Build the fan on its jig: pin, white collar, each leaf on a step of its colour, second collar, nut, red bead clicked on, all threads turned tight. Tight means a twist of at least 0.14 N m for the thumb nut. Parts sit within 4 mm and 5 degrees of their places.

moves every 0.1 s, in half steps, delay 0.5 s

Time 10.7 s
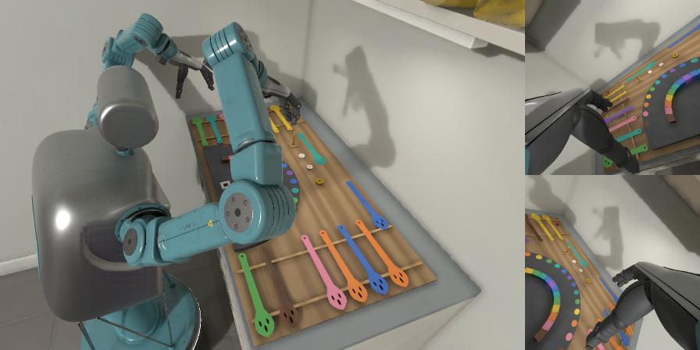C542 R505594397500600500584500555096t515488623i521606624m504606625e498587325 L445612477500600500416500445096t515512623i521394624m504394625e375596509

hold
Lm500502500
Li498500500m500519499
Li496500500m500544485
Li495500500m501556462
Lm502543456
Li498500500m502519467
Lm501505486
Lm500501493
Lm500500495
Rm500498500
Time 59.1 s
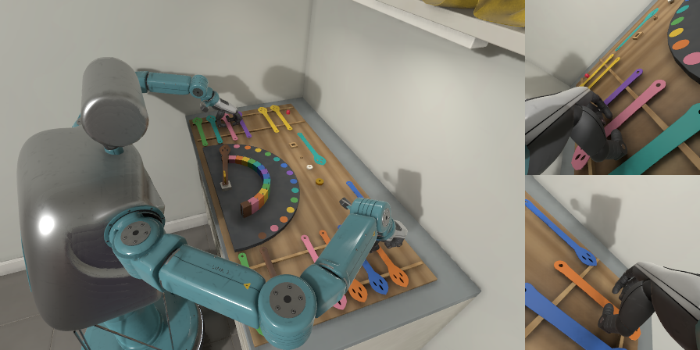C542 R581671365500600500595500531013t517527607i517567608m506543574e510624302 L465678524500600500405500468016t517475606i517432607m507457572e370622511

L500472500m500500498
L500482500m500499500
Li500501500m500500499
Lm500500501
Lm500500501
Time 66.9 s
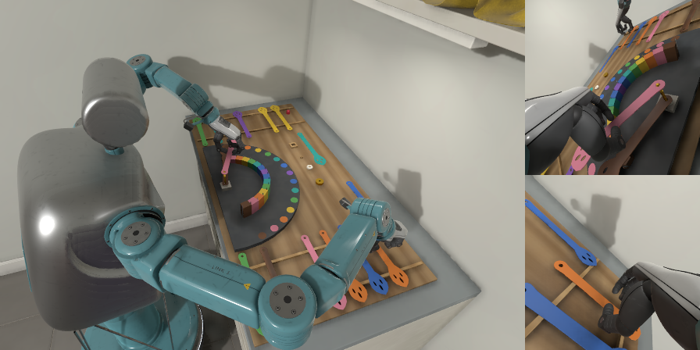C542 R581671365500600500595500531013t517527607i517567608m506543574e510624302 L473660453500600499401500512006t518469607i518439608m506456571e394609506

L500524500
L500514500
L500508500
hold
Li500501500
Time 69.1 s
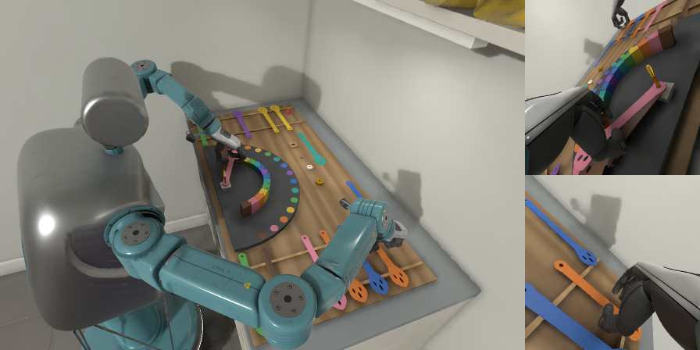C542 R582672365500600500595500531013t517527607i517567608m506543574e510624303 L473669453500600498401500512013t518473606i517433608m506456574e395614507

Ri500495500 L479486608502472501500e438502505
R500500500i501495500 L479486608502472501500e443504503
Ri501494500e500492500 L481488608502474501500
Rt500498499i500498499m500500499 L481488608500474500500
Rm500500498 L479488608500474500500
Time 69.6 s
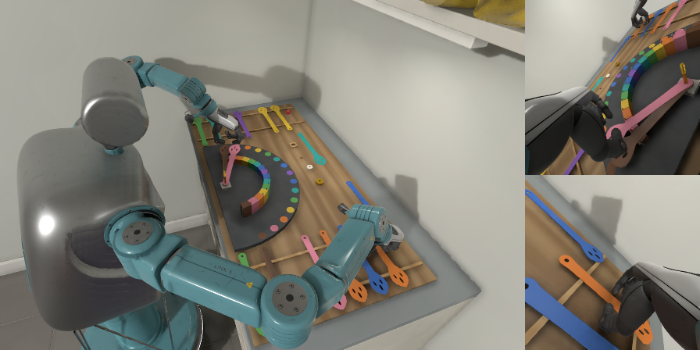C542 R582677366500600500595500532010t517529607i517565608m506543574e510626304 L469657471501600498400501498013t518473606i517433607m506456574e382611509

Rm500500497 L479488608502474501500
Rt501502499i501498499 L481488608502474501500
Ri500498500m500500498 L481488608502472501500
L479486606502474501500
Rt500501500 L481488596502476501500
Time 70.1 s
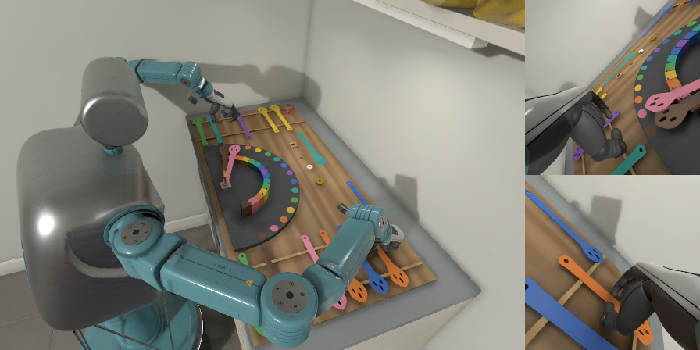C542 R582677366500600500595500532007t517530606i518560608m506543573e510625304 L464654500501600499404500473013t518473606i517433607m506456574e369613509

L485490580502480501500e500494500
L490494558502486501500e503492499
L494494536502490501500
L498498516
hold
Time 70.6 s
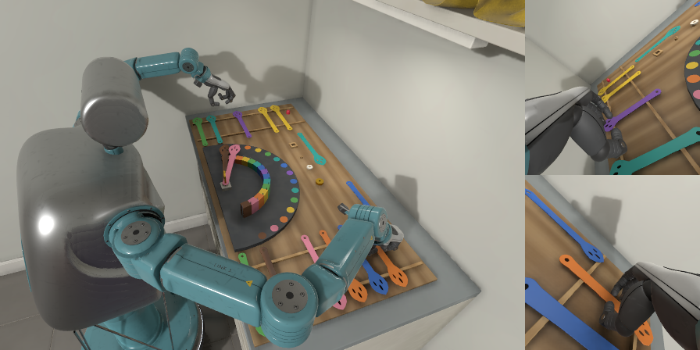C542 R582677367500600500595500532006t518531606i518560608m506544571e510625304 L458651528500600499413500451013t518473606i517433607m506456574e366615509

L500500500
hold
R500498500
R500488500
R500474500
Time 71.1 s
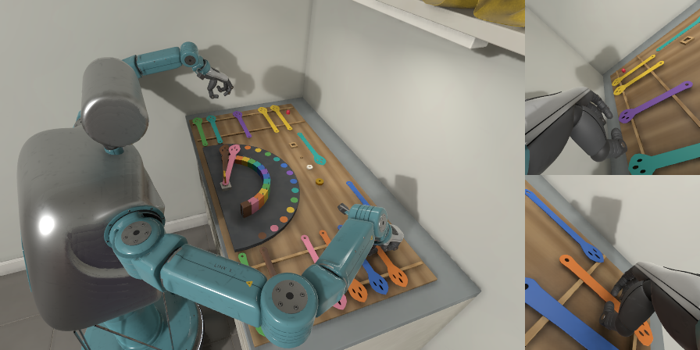C542 R582677366500600500595500532006t518531607i518560608m506543571e510625304 L457650537500600500417500445013t518473606i517433607m506456574e366614509

R496452505500496500500
R487438510500490500500
R471444525500480500500
R453458537500470500500
R446468543500464500500
R446474543500462500500
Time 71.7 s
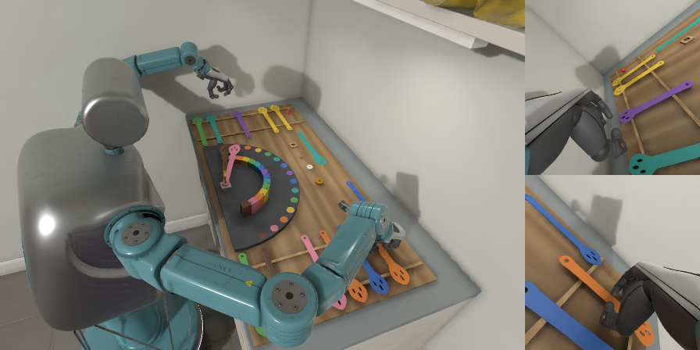C542 R582674367500600500595500533006t518531607i518560608m506543571e510625304 L457650537500600500417500445013t518473606i517433607m506456574e366614509

R446476543500462500500e497488497
R446476545502462501500
R446476545501462503500
R446478545499462502500
R446478545500462500500
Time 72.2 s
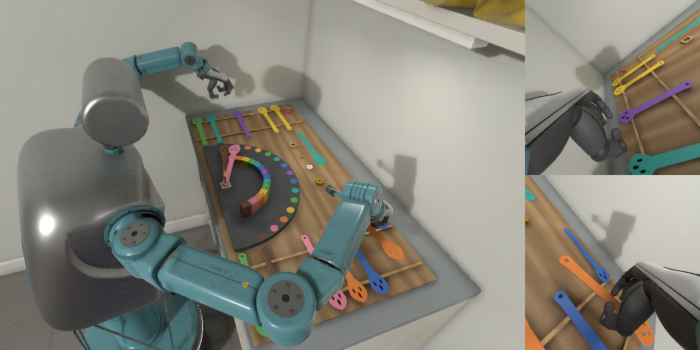C542 R572661375501600500584500554006t518531607i518560608m506543571e510621302 L457650537500600500417500445013t518473606i517433607m506456574e366614509

R444480544500462500500
R446486543499462502500
R446492543499462502500
R446496545502462501500e507496520
R446498545502462501500e507492524
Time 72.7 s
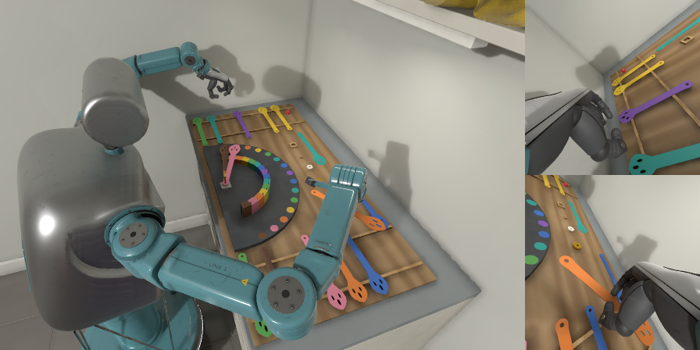C542 R557655387500600500560500580006t518531607i518560608m506543571e510619304 L457650537500600500417500445013t518473606i517433607m506456574e366614509

R446500543500462500500
R446500543500462500500
R446502545499462502500
R446502545499464502500
R446500545502464501500
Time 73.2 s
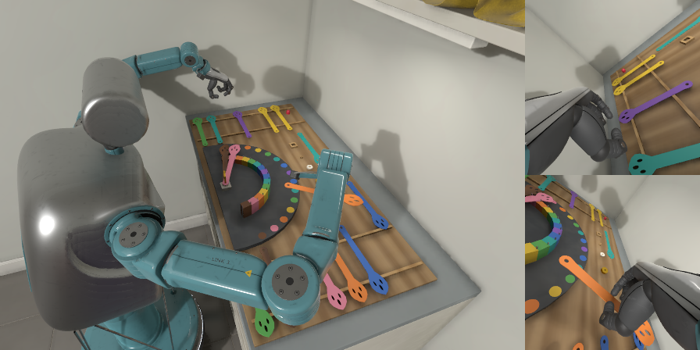C542 R541652400500600500525500597006t518531607i518560608m506543571e512618310 L457650537500600500417500445013t518473606i517433607m506456574e366614509

R446500543502462501500
R446500543500462500500
R446500545500462500500e505496552
R444502544500462500500
R446500543500462500500
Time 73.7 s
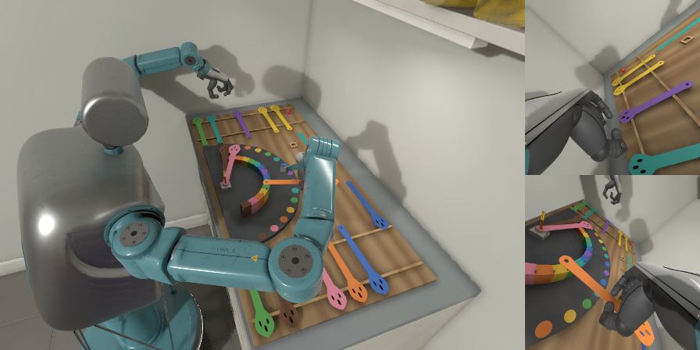C542 R528652411500600500494500600006t518531607i518560608m506543571e515618318 L457650537500600500417500445013t518473606i517433607m506456574e366614509

R446500543500464500500
R446500543499464502500
R446500545500462500500
R446502545500462500500
R446502543502462501500e488498568
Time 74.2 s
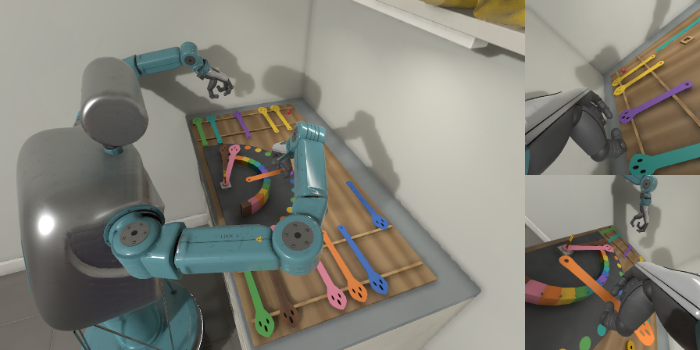C542 R513652423500600500460500591006t518531607i518560608m506543571e516619331 L457650537500600500417500445013t518473606i517433607m506456574e366614509

R444500542502462501500
R446500545500464500500
R446500545500464500500
R446500543500464500500
R450500540500466500500
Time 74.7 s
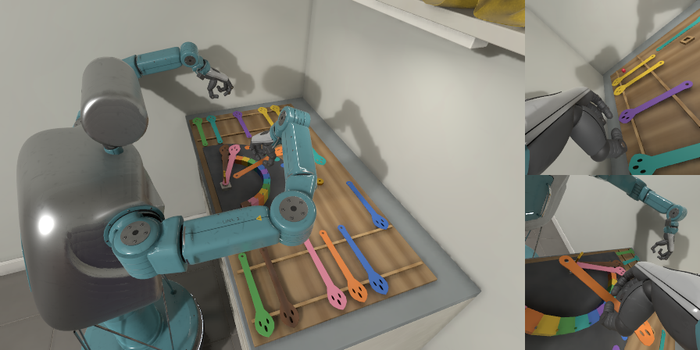C542 R499653434500600500431500572006t518531607i518560608m506543571e515620349 L457650537500600500417500445013t518473606i517433607m506456574e366614509

R456502534500470500500
R466502527500476500500e469492546
R477500519500484500500
R487498512501490498500
R493500506
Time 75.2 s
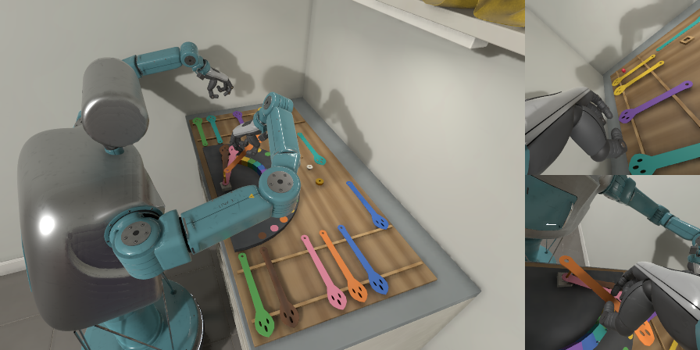C542 R483653447500600500409500542006t518531607i518560608m506543571e507620372 L457650537500600500417500445013t518473606i517433607m506456574e366614509

hold
hold
hold
hold
hold
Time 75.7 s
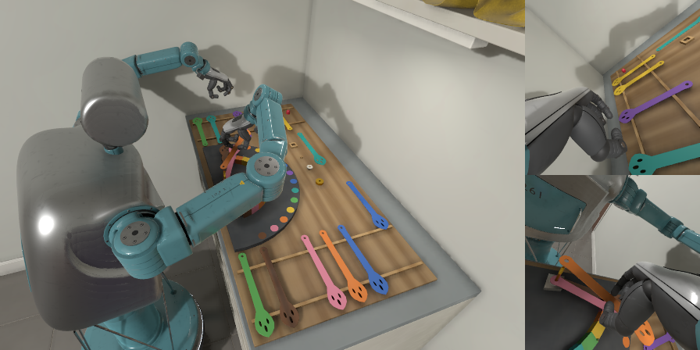C542 R477653452500600500404500529006t518531607i518560608m506543571e502619379 L457650537500600500417500445013t518473606i517433607m506456574e366614509

hold
R500506500499498502500
R500510500
R497516501497498501500
R497518501496496500500
R497516501
R500512500
R500508500
R500506500
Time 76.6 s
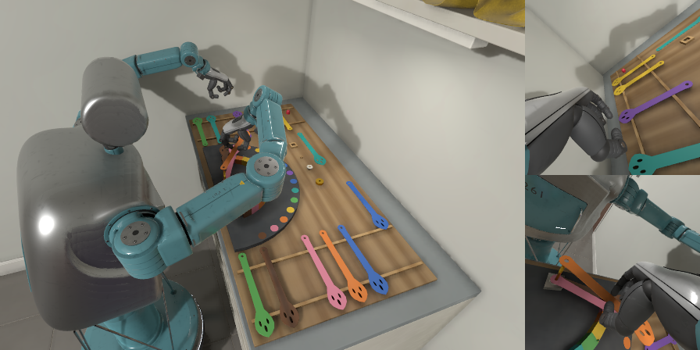C542 R477655452499600499404500528006t518531607i518560608m506543571e501620380 L457650537500600500417500445013t518473606i517433607m506456574e366614509

R500508500
R500510500
hold
R500502500
hold
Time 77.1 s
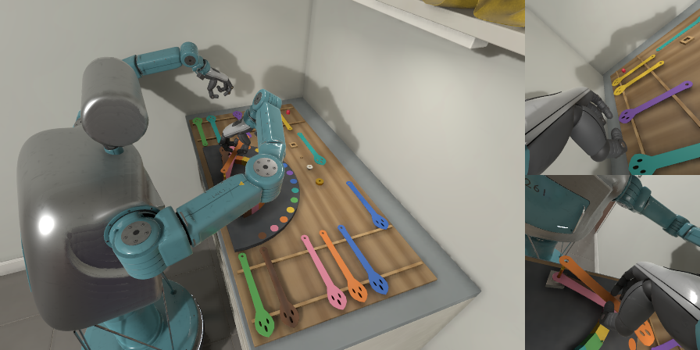C542 R477658452499600498404500526006t518531607i518560608m506543571e501622381 L457650537500600500417500445013t518473606i517433607m506456574e366614509

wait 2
R500508500
R500518500
R500530500
R502538501
R502538501
R500530500
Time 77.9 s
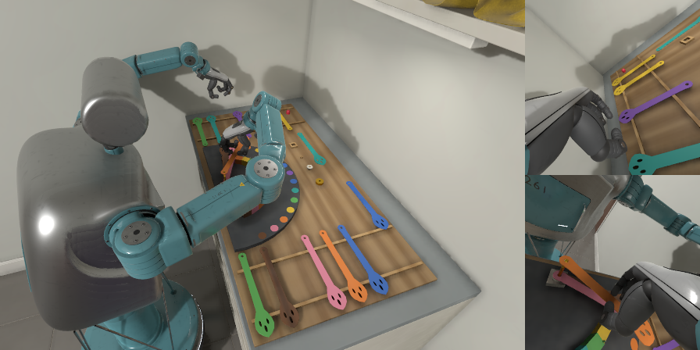C542 R477659452499600498404500526006t518531607i518560608m506543571e501623381 L457650537500600500417500445013t518473606i517433607m506456574e366614509

R500522500
R500514500
R500508500
hold
R500500500i500499500
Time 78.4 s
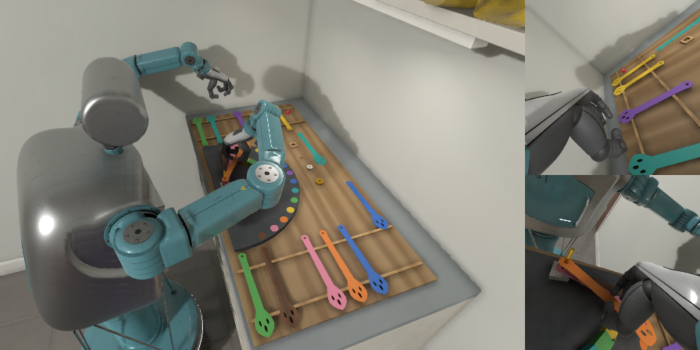C542 R477668452499600498404500526006t518531607i518560608m506543571e501628380 L457650537500600500417500445013t518473606i517433607m506456574e366614509

Rt500499500i500501500
Rt500498500i500502500
Rt500497500i500503500
Rt500497500i500503500
Rt499497500i499504500
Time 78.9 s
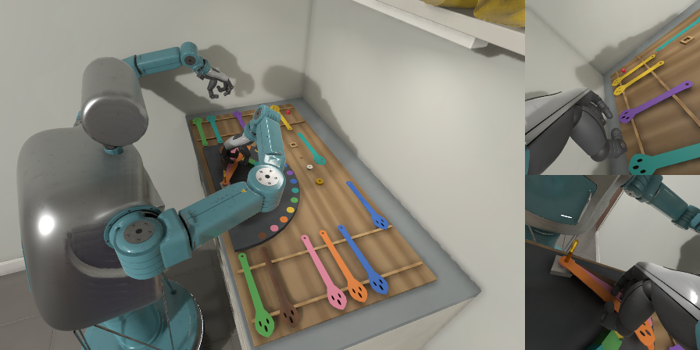C542 R477670452499600498404500526006t518531607i518560608m506543571e501629380 L457650537500600500417500445013t518473606i517433607m506456574e366614509

Rt500499500
hold
hold
hold
hold
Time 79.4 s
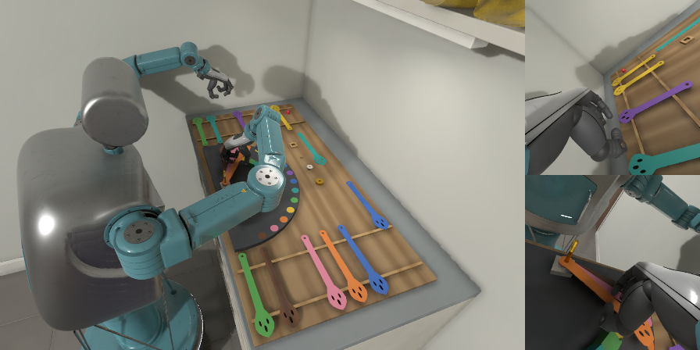C542 R477670452499600498404500526011t518528607i518563608m506543571e501629380 L457650537500600500417500445013t518473606i517433607m506456574e366614509

R500488500e501486503
R500474500
R508454497500506500500i500501500m500500502
R516444491500512500500m500500503
R530456484500522500500
R542478480500532500500m500500502
R550490477500538500500
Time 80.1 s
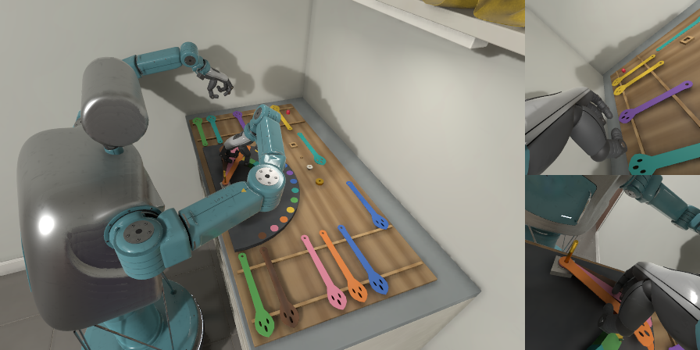C542 R477669452499600498404500526013t518527607i517566608m506543571e501628380 L457650537500600500417500445013t518473606i517433607m506456574e366614509

R550494477500538500500e531490439
R548494476500538500500
R548494476500538500500
R550494477502538501500
R550494477500536500500
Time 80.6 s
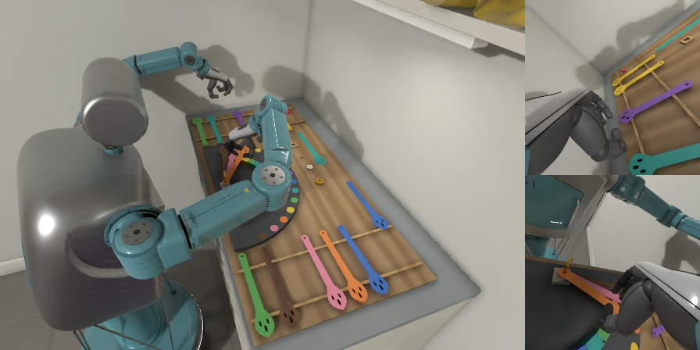C542 R484659449499600498410500544013t518527607i517567608m506543574e508623371 L457650537500600500417500445013t518473606i517433607m506456574e366614509

R548494476500536500500
R548496476501538498500
R548496476501538498500
R548494476500538500500e508486454
R548494476500538500500e506484457
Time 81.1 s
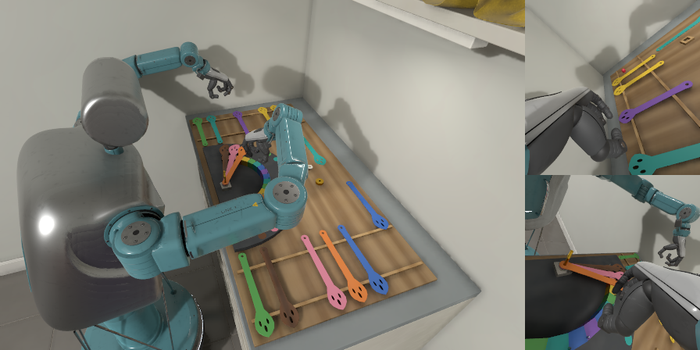C542 R497657442498600499431500573013t518527607i517567608m506543574e514621357 L457650537500600500417500445013t518473606i517433607m506456574e366614509

R550494477500538500500e504486458
R548494476500536500500
R548494476500536500500
R548496476500538500500
R550494477501538498500
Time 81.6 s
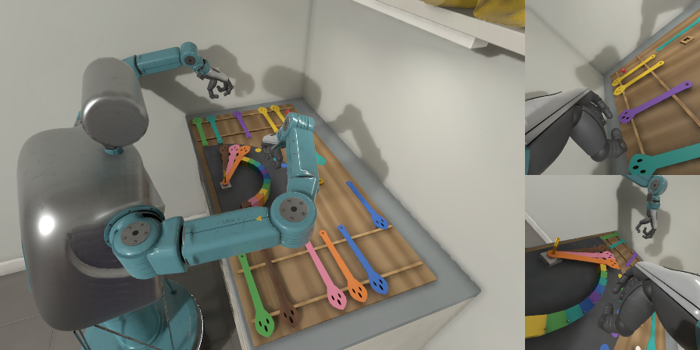C542 R509656436499600500457500590013t518527607i517567608m506543574e516620346 L457650537500600500417500445013t518473606i517433607m506456574e366614509

R547494478499538497500
R547494478498538499500
R550494477500538500500
R550494477501536498500
R548494476501536498500e497484481
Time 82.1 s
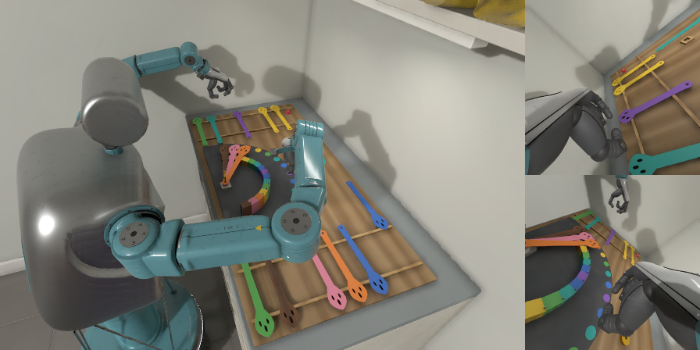C542 R523654429498600500495500600013t518527607i517567608m506543574e516616335 L457650537500600500417500445013t518473606i517433607m506456574e366614509

R548494476500538500500
R548494476498538499500
R548496476498538499500
R548494476501538498500
R548494476501538498500
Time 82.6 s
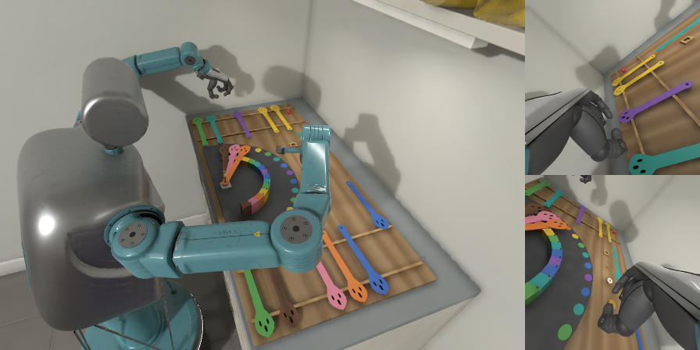C542 R536653423499600501529500596013t518527607i517567608m506543574e516614329 L457650537500600500417500445013t518473606i517433607m506456574e366614509

R548494476498538499500
R547494478498536499500
R542494480498532499500
R536496484500528500500
R526498489500520500500e498490506
